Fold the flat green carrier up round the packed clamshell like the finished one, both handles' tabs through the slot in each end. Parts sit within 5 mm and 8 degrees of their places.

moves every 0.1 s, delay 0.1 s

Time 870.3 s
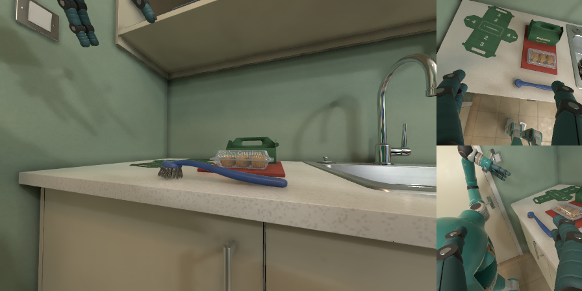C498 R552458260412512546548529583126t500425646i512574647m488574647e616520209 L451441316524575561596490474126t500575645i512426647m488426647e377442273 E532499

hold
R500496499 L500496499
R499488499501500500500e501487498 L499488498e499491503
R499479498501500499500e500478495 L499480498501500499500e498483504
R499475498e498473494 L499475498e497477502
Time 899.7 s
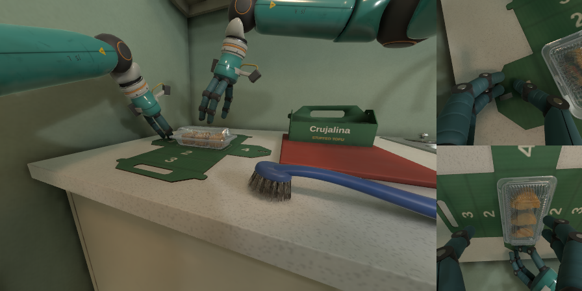C514 R500504356476596511459500409102t500439646i512557647m488558647e584461324 L458519367525581553569523431013t500515644i512485646m488485646e434491265 E469514

R512503542496500489500t500507500i500488497m500488498
R512505540496500491500t500506500i500487492m500488494
R511510536497501493500t500506500i500486485m500487488
R510514532498501494500t500507497i500488487m500487486
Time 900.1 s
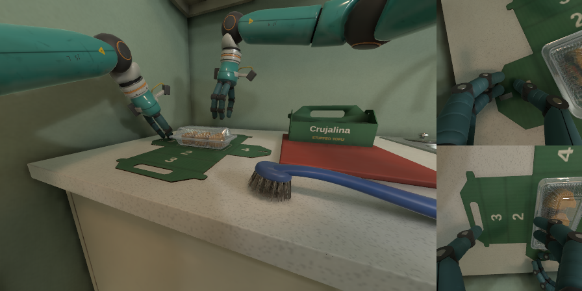C514 R506505373490599503460499408076t500450646i512541643m488543644e571460328 L458518367525581553569523431013t500515645i512485646m488485646e434491265 E469514

R510517528499500495500t500508493i500489492m500489490
R509519526500500497500t500509490i500490497m500490495
R509521525500500498500t500513487i500495500m500494499
R508522522500500498500t500511490i500495500m500495500
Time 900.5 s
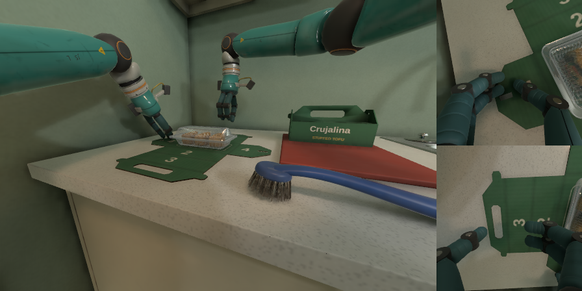C514 R511512385497600501459499409050t500460639i512526630m488528631e562463330 L458518367525581553569523431013t500515645i512485646m488485646e434491265 E469514

R506520518500500498500t500508494m500495500
R505518513t500505498i500497500 Lt500514504
R503515508t500505500m500498500
R501513505t500506500
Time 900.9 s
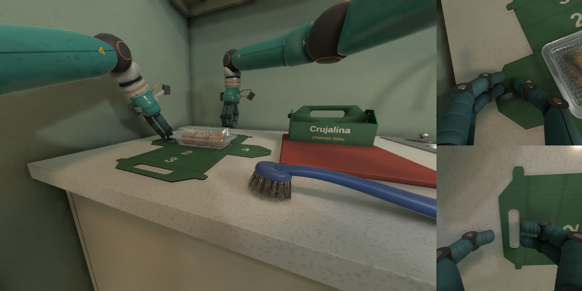C514 R514520392500600500460500409033t500472629i512522630m488522630e556466330 L458518367525581553569523431013t500515645i512485646m488485646e434491265 E469514

R500512503t500508498i500496498m500496498
R499512501t500503500i500500501m500500501
R499511501t500502499i500497499m500497499
R499508501t500499501i500502501m500502501
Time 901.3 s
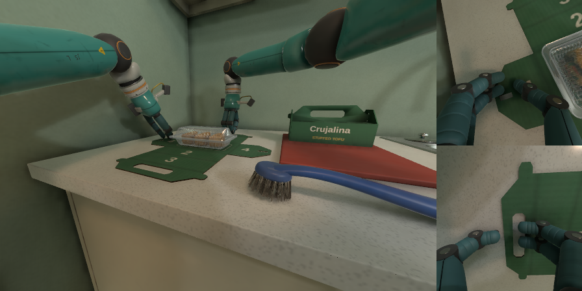C514 R515525393500600500460500409023t500479628i512519630m488519630e556469330 L458518367525581553569523431013t500515645i512485646m488485646e434491265 E469514

hold
R500503501
hold
Ri500503501m500503501 Lt500513504
R500502501i500503502
R501501502499501500500m500503502
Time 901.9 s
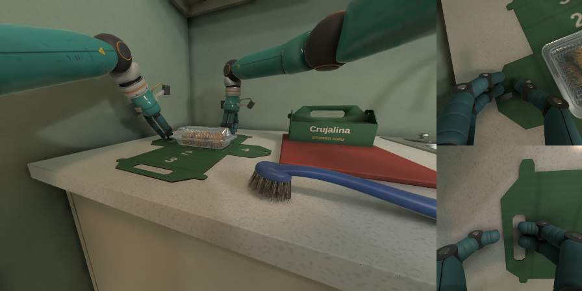C514 R515526393500600501459500409024t500479629i512519630m488520630e556469331 L458518367525581553569523431013t500515645i512485646m488485646e434491265 E469514

R501501503t500505500i500497501m500496501
R500501502500501499500i500495500
Rt500505500m500495500
Rt500503500i500495500m500495500
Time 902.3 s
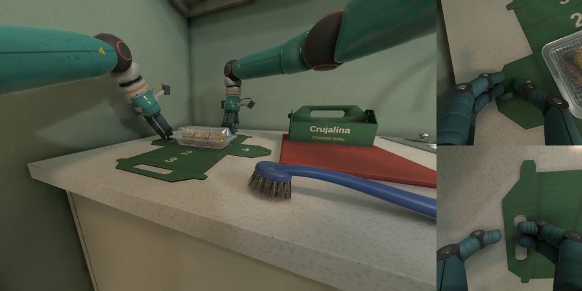C514 R515526393500600500458500409019t500482629i512518631m488518631e555469331 L458518367525581553569523431013t500515645i512485646m488485646e434491265 E469514

Ri500495500m500495500
Rt500502500i500495500m500495500
Rt500503500i500495500m500495500
Rt500504500i500499500m500498500
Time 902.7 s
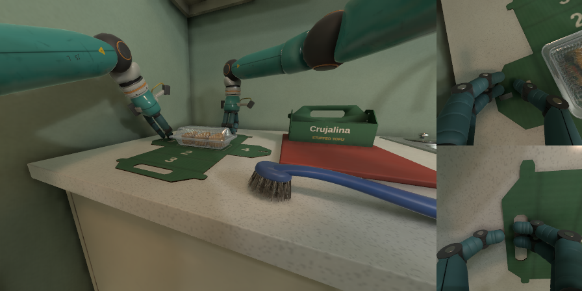C514 R515526393500600500458500409011t500485629i512512631m488513631e555469330 L458518367525581553569523431013t500515645i512485646m488485646e434491265 E469514

Rt500504500i500501499m500500499
Rt500502498i500497498m500496498
Rt500508494i500490495m500490494
Rt500514490i500485492m500485491
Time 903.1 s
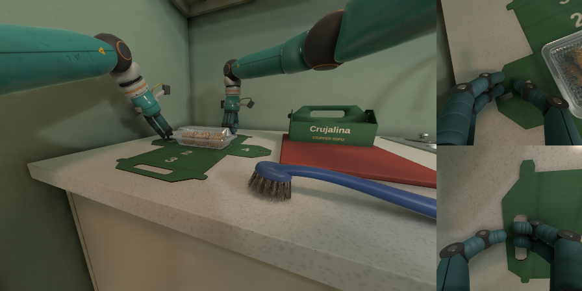C514 R515526393500600500458500409008t500487629i512512631m488512631e555469331 L458518367525581553569523431013t500515645i512485646m488485646e434491265 E469514

Rt500516488i500484491m500484490
Rt500517488m500483490
R500499502502500499500
R500495501505500498500 Lt500513503
R500487500511501495500t500517487
R499479498519501492500
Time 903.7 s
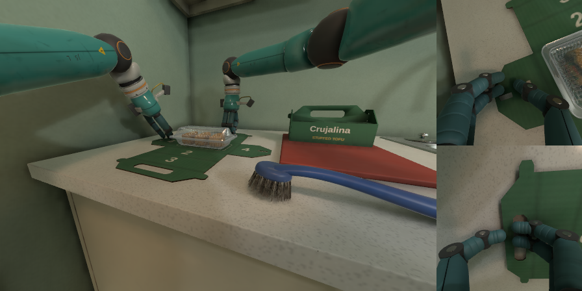C514 R515524393503600506458506409008t500487630i512511631m488511632e557468330 L458518367525581553569523431013t500515644i512485646m488485646e434491265 E469514

R497472494523500490500 Lt500513504
R496467489521500491500
R493463483515501493500
R489461476
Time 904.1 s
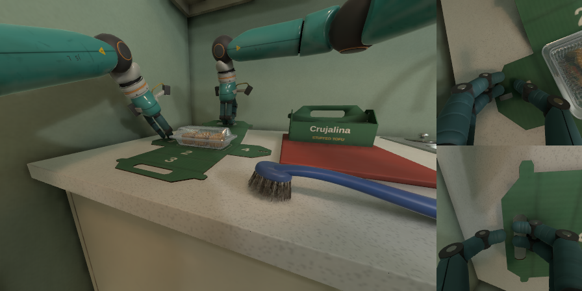C514 R514511390516592536462539416007t500487630i512512632m488511632e566462329 L458519367525581553569523431013t500515644i512485646m488485646e434491265 E469514

R485463470501500500500
R482469464t500516489i500482488m500482487 Lt500513505
R481479462t500514492
R482487465t500510498i500481486m500481485 Lt500512505
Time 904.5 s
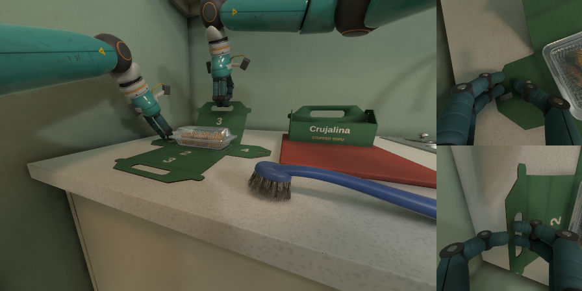C514 R507495377518590539462543418003t500492623i512513633m488512634e567455328 L458519367525581552569523431013t500515644i512485646m488485646e434491265 E469514

R487493476498500500500t500501502i500492494m500492494
R494496490495500502500t500491506i500507503m500507503
R498498499492500504500t500489506i500508503m500508503
R500498503489500505500t500484506i500515502m500517502
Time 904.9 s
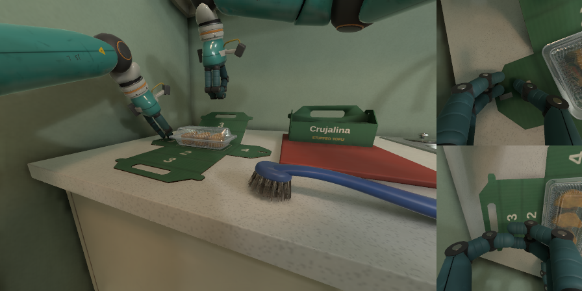C514 R503492368516592535461539416000t500495621i512508631m488507631e564453328 L458518367525581552569523431013t500515645i512485646m488485646e434491265 E469514

R504501506488500505500t500481506i500516499m500517499
R511505510489500505500t500486505m500512498
R520510515489500505500i500507499
R526513519488499505500t500497501m500502499
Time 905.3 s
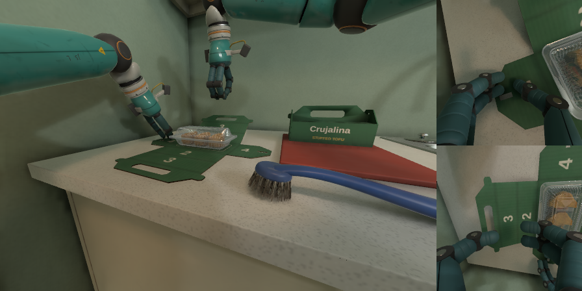C514 R506493370509598520459522412031t500476628i512524631m488524631e566453328 L458518367525581552569523431013t500515645i512485646m488485646e434491265 E469514

R529515522486499506500t500498501
R529516523486500507500
R526518523486500506500
R521523523486500506500
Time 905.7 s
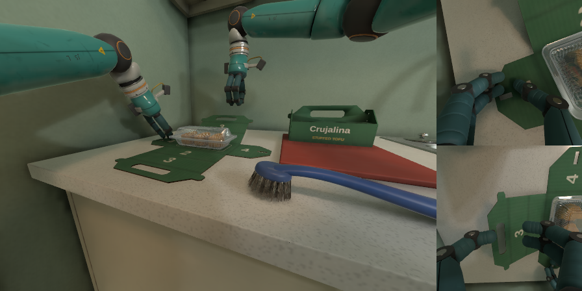C514 R519499378499600500458500409035t500474629i512525631m488525631e571457328 L458518367525581552569523431013t500515645i512485646m488485646e434491265 E469514

R515525521487500506500
R509523517490500504500
R505516511494500502500
R501508506
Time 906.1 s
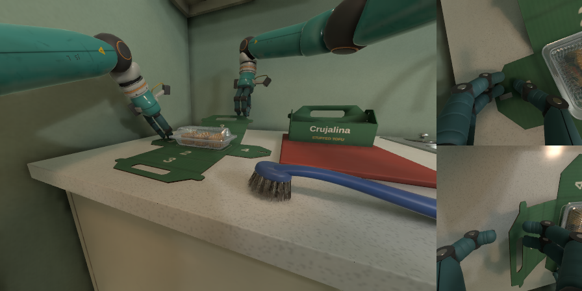C514 R524508385492598482459480411035t500474629i512525631m488525631e564462330 L458518367525581552569523431013t500515645i512485646m488485646e434491265 E469514

hold
R500501502500500500500
hold
hold
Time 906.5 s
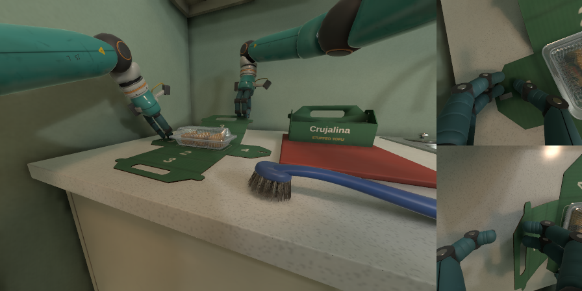C514 R525509385491598481459479411035t500474629i512525631m488525631e562463330 L458518367525581552569523431013t500515645i512485646m488485646e434491265 E469514

R496504493500501500500t500506500i500495500m500495500
R494506486
R494509484i500495500m500495500 Lt500512503
R494507486500501500500i500495500m500495500
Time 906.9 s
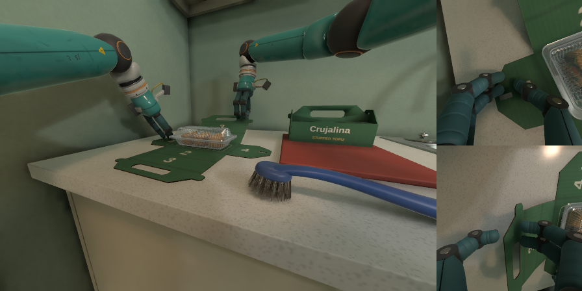C514 R523511381491598482458480411026t500479629i512522631m488522631e566464329 L458518367525581552569523431013t500515645i512485646m488485646e434491265 E469514

R492494485502501499500t500501500i500495500m500495500
R491477483505500497500t500502500i500495500m500495500
R489470477507500496500t500503500i500495500m500495500e515481494
R486472471508500496500t500504500i500495500m500495500 Lt500512504
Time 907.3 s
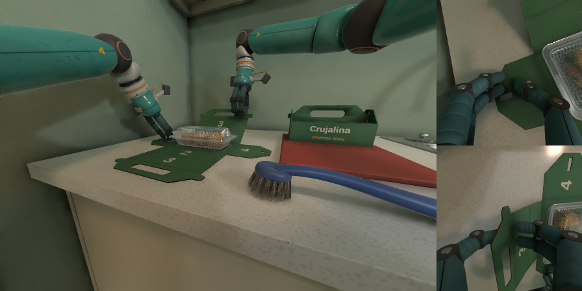C514 R519505374494599487457486411019t500480630i512516631m488516631e572462328 L458519367525581552569523431013t500515644i512485646m488485646e434491265 E469514

R485479469507500497500t500499500i500495500m500495500
R486486471506500497500i500495500m500495500
R489494478504500497500i500495500m500495500 Lt500512505
R492498485503500498500i500495500m500495500
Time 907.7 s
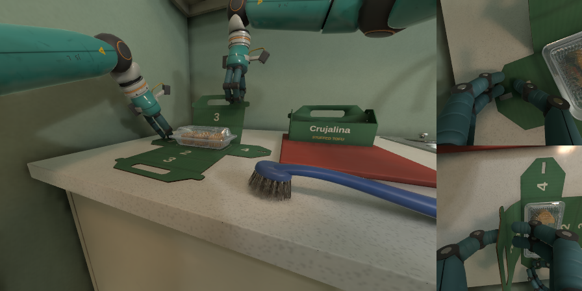C514 R514497361499600498457498410013t500480630i512510631m488510631e577456326 L458518367525581552569523431013t500515644i512485646m488485646e434491265 E469514

Ri500495500m500495500
R499501499t500505499i500499499m500499499
Rt500511495i500496496m500496496
Rt500516491i500492493m500492493
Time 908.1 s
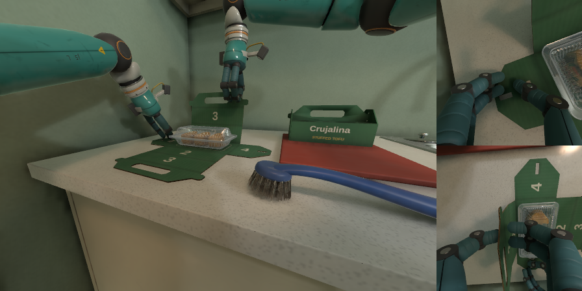C514 R512496358500600500457500410007t500482629i512506630m488506630e577455326 L458518367525581552569523431013t500515645i512485646m488485646e434491265 E469514

R499501502t500516490i500489493m500490493
Rt500511493
Rt500513493i500488495m500489495
R497504496t500514492i500488494m500488494 Lt500513504
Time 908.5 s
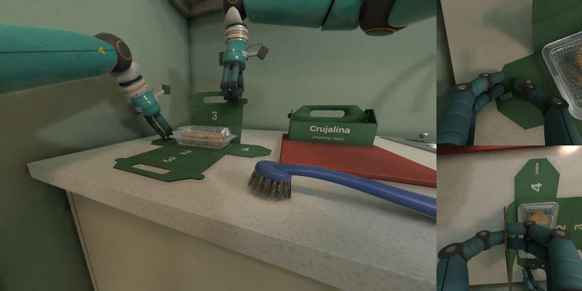C514 R512496358500600500457500410000t500489626i512503628m488503628e577455326 L458518367525581552569523431013t500515645i512485646m488485646e434491265 E469514

R492509487i500487493m500488493
R489516481498499500500t500515491m500487493
R489522479495499501500
R490523482494500503500
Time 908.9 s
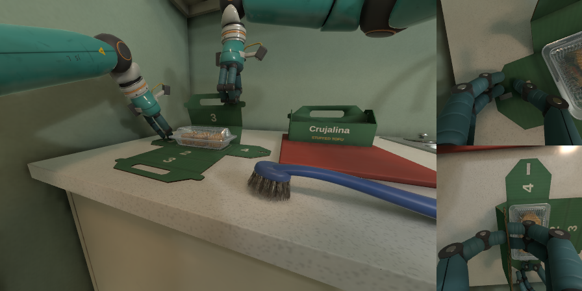C514 R509499352500600499457499410000t500489627i512503629m488503629e577456326 L458518367525581553569523431013t500515645i512485646m488485646e434491265 E469514

R492521487494500503500
R493518489494500502500
R493515490495500502500
R493511490495500502500
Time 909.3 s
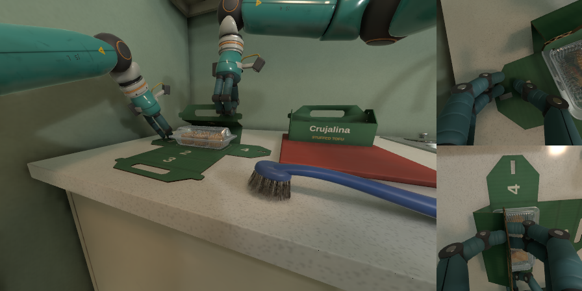C514 R506506346496600492457491410000t500488628i512503630m488503630e578459326 L458518367525581552569523431013t500515645i512485646m488485646e434491265 E469514

R493508490496500502500
R495506493497500501500
R497504497i500487491m500487491
hold
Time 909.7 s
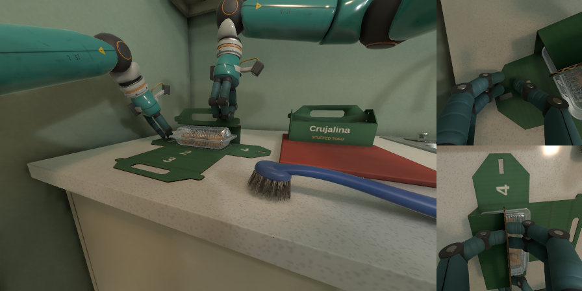C514 R505508342494599488457487411000t500489628i512503630m488503630e578461326 L458518367525581553569523431013t500515645i512485646m488485646e434491265 E469514

hold
hold
R500498505500500500500t500508496i500493496m500493496
R502492509501500499500t500499500i500499500m500499500
R504487513502500499500t500498500i500501500m500501500
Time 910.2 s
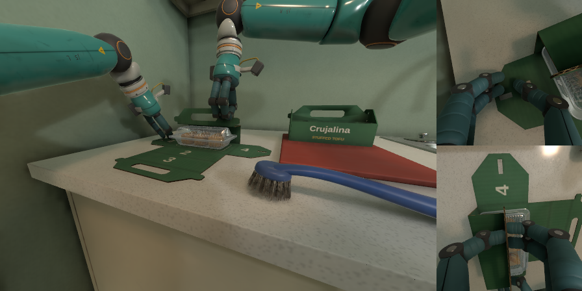C514 R505507342494599488457487411000t500489628i512503630m488503630e578460326 L458518367525581553569523431013t500515645i512485646m488485646e434491265 E469514

R504485514503500498500t500497500i500503500m500503500
R503482510504500498500t500497499i500504499m500504499
R500479504504500498500t500493501i500512500m500512500
R499473500505500498500t500484501i500518500m500518500
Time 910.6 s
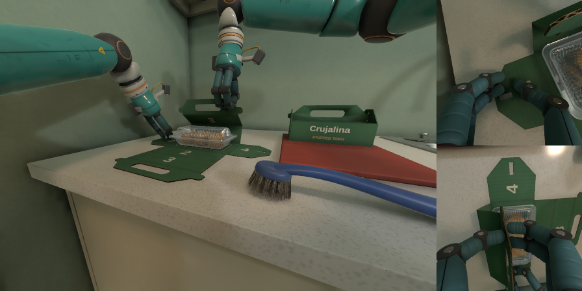C514 R507500347496600493457492410004t500485628i512505630m488505630e577457326 L458518367525581552569523431013t500515645i512485646m488485646e434491265 E469514

R495471495505500498500t500493502i500507501m500506501
R485481480503500498500t500491502i500507501m500507501
R474496465502500498500t500498500
R468507456t500503499i500503500e476496504
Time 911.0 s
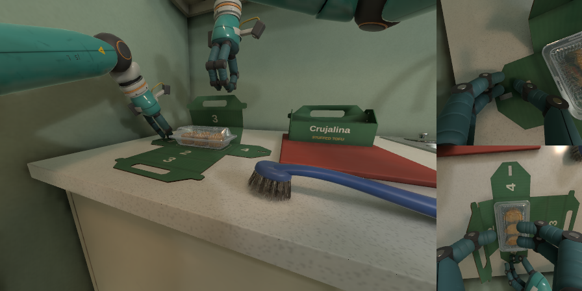C514 R504490343499600499457499410027t500473630i512518631m488517631e574453326 L458518367525581552569523431013t500515645i512485646m488485646e434491265 E469514

R466512454t500506499
R466518455
R468525457t500503500
R473531463
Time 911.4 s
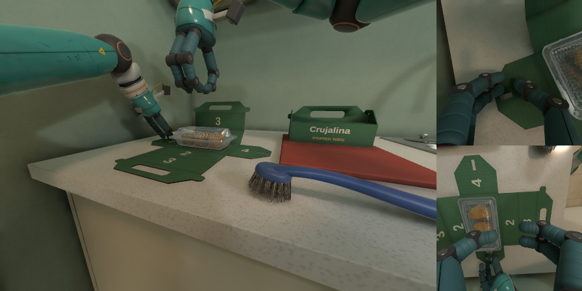C514 R490494323500600501457501410027t500476629i512521631m488521631e562453328 L458519367525581553569523431013t500515645i512485646m488485646e434491265 E469514

R477537469
R480542473
R483542476
R487535483 Lt500512503
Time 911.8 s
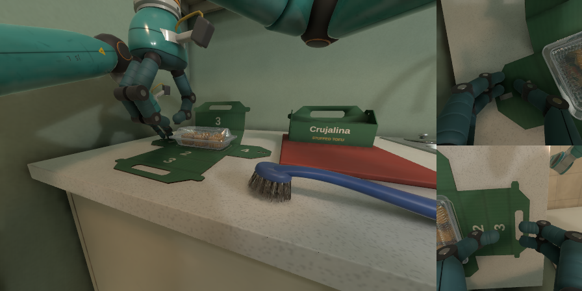C514 R479510308501600501457501410026t500478629i512521631m488521631e549460330 L458519367525581552569523431013t500515645i512485646m488485646e434491265 E469514

R491527489
R495520495
R498517499
R500514501 Lt500512504
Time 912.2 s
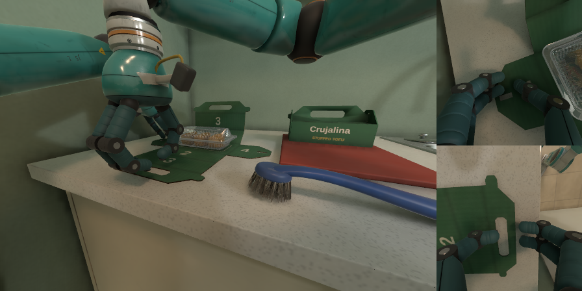C514 R475522302501600501457501410026t500478629i512521631m488521631e544467330 L458519367525581552569523431013t500515644i512485646m488485646e434491265 E469514

R500512501
R500508501
hold
hold
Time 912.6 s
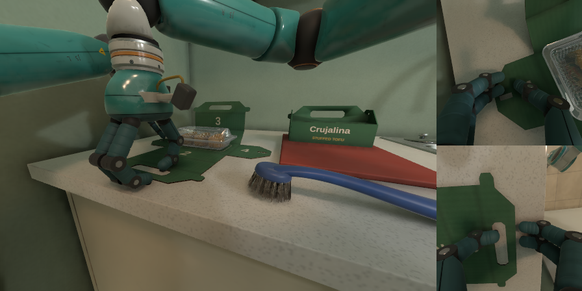C514 R475526302500600501457501410025t500478629i512521631m488521631e544469330 L458519367525581553569523431013t500515644i512485646m488485646e434491265 E469514

R500502500
R500501499499499500500t500503501i500496500m500496500 Lt500512505
Ri500495500m500495500
Rt500504501i500495500m500495500
Rt500503500i500495500m500495500
